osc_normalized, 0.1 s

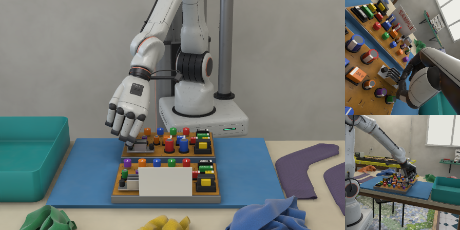R 511 -303 58, -4 -29 -96, 98 -22 3, 0, tips 24 56 154, 27 74 155, 9 62 105, -14 57 94, -30 56 85. Base. Camera 1850 -422 684, -91 17 -37, 19 98 -1

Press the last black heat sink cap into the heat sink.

[0.000, 0.000, 0.000, 0.000, 0.000, 0.000, 1.00, 0.003, 0.009, -0.006, 0.004, -0.010, -0.006, 0.000, -0.003, -0.012, 0.000, 0.000, -0.006, 0.003, 0.000, -0.006, 0.000, 0.000, 0.000]
